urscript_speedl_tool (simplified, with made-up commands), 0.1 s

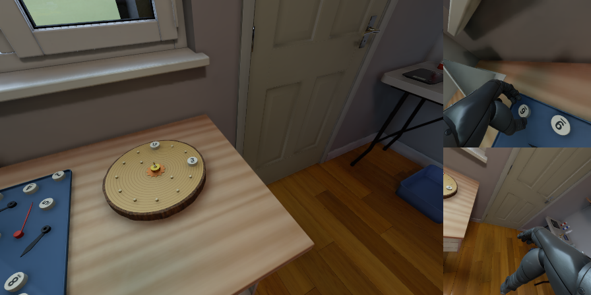R 388 101 95, 0 100 1, 5 -1 100, 96, tips 15 -12 123, 21 106 124, 4 106 125, -13 107 122, -28 104 102. L -686 424 273, 0 100 0, 99 0 -16, 38, tips 15 -20 125, 24 -73 125, 6 -74 126, -10 -40 66, -22 -39 59. Base. Head 3 29. Camera 464, -1 65 76, 100 1 0

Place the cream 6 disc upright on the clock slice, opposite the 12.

right: speedl(in_tool([0.000, 0.000, 0.000, 0.00, 0.00, 0.00]), a=5)
right: rq_move(0)
right: set_thumb([0.000, 0.000, 0.000])
right: set_index([0.000, 0.000, 0.000])
right: set_middle([0.000, 0.000, 0.000])
right: set_ring([0.000, 0.000, 0.000])
right: set_little([0.000, 0.000, 0.000])
left: speedl(in_tool([0.000, 0.000, 0.000, 0.00, 0.00, 0.00]), a=5)
left: rq_move(153)
left: set_thumb([0.000, 0.000, 0.000])
left: set_index([0.000, 0.000, 0.000])
left: set_middle([0.000, 0.000, 0.000])
left: set_ring([0.000, 0.000, 0.000])
left: set_little([0.000, 0.000, 0.000])
set_base([0.000, 0.000, 0.00])
set_head([0.00, 0.00])
